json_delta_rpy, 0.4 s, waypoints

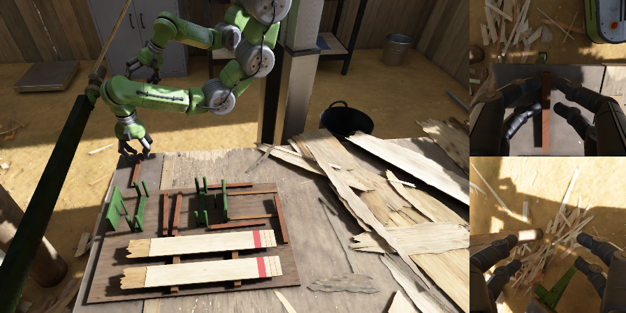R 466 -113 865, 55 -14 -82, -83 -17 -52, 73, tips 18 -45 147, 18 44 146, -18 44 146, -18 -44 146. L 518 194 750, 0 -1 -100, -97 23 0, 16, tips 18 16 146, 18 -16 146, -18 -16 146, -18 16 146. Base. Camera 413 994 1438, -21 -69 -69, -95 30 0

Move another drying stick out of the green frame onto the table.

{"right": {"position": {"x": 0.2, "y": 0.1, "z": -0.1}, "rotation": {"roll": -0.1, "pitch": 0.1, "yaw": 0.0}, "thumb": {"thumb_x": 0.0, "thumb_y": -1.1, "thumb_z": -0.1}, "index": {"index_x": 0.0, "index_y": 0.3, "index_z": 0.0}, "middle": {"middle_x": 0.0, "middle_y": 0.3, "middle_z": 0.0}, "ring": {"ring_x": 0.0, "ring_y": -0.3, "ring_z": 0.0}}, "left": {"position": {"x": -14.3, "y": 51.1, "z": 70.9}, "rotation": {"roll": 0.3, "pitch": -0.3, "yaw": 0.4}, "grip": 0.15, "thumb": {"thumb_x": 0.0, "thumb_y": 0.6, "thumb_z": 1.0}, "index": {"index_x": 0.0, "index_y": -1.6, "index_z": 0.9}, "middle": {"middle_x": 0.0, "middle_y": -0.9, "middle_z": 0.9}, "ring": {"ring_x": 0.0, "ring_y": 1.2, "ring_z": 0.0}}, "base": {"forward": -0.6, "left": -0.3, "turn_left": 0.0}}
